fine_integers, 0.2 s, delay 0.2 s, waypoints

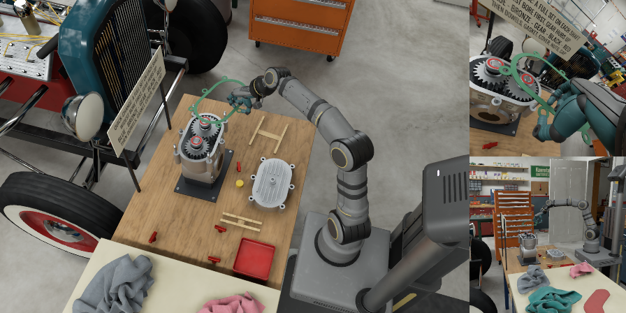R 489 -281 1042, 7 13 -99, 94 -35 2, 13, tips 14 21 90, 14 56 92, 5 36 59. Base. Camera 268 551 2028, 15 -54 -83, -96 -28 1
48897,-28119,104234,-25181,-17488,-2062,1297,1410,2062,9027,1434,5593,9161,521,3645,5864,0,0,0

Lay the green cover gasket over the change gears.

52668,-21627,101297,-22002,-21086,-1911,1083,1404,2071,9033,1447,5373,9055,517,3644,5995,2,74,-1
